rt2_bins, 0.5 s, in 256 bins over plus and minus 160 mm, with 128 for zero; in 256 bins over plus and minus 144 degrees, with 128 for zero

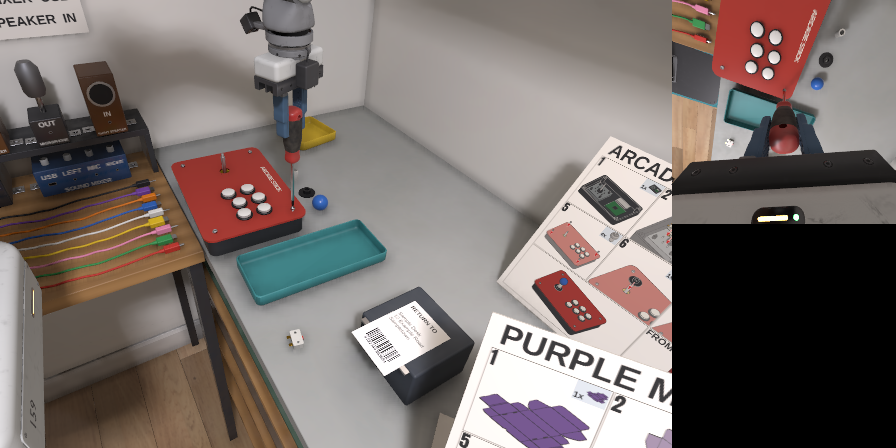R 578 252 231, 1 0 -100, 90 43 1, 31. Base. Camera 316 -346 554, 40 66 -63, 88 -48 6

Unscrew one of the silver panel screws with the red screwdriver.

0 128 128 121 128 128 138 205 128 128 128
